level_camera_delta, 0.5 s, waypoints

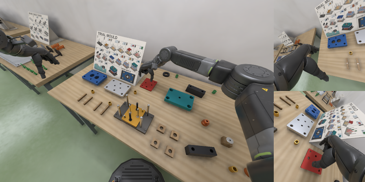R 60 439 519, -1 100 1, -82 -2 57, 47, tips 15 4 125, 15 90 126, 6 43 74, -10 41 66, -21 39 59. L -439 303 426, 0 100 0, 1 0 -100, 96, tips 15 12 123, 21 -106 124, 4 -106 125, -13 -107 122, -28 -104 102. Base. Head 0 46. Camera 527, 0 74 67, 100 0 0

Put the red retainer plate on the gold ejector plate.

R527546519499493499523t500484498i500515497m500500500r500500500l500500500 L500500500 B500500500
